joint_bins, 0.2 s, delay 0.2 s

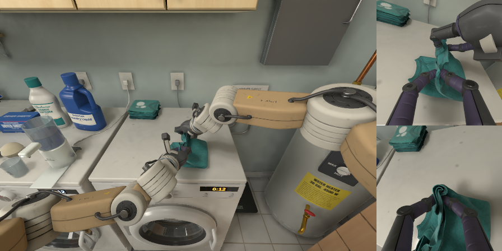R joints 100 4 -106 69 -44 -16 -117, 615 -12 92, 63 30 -71, 12 -95 -30, 0, tips 0 -10 145, 0 7 145. L joints 56 11 -84 104 33 -79 153, 520 4 91, 87 -21 -45, -8 -95 29, 0, tips 0 8 147, 0 -8 148. Torso joints 457. Base. Head -3 36. Camera 114 -4 492, 81 -4 -59, -5 -100 0

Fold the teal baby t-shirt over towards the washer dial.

127 118 121 119 127 127 120 0 128 128 128 128 128 128 120 126 129 125 151 134 125 0 128 128 128 128 128 128 128 128 128 128 128 128
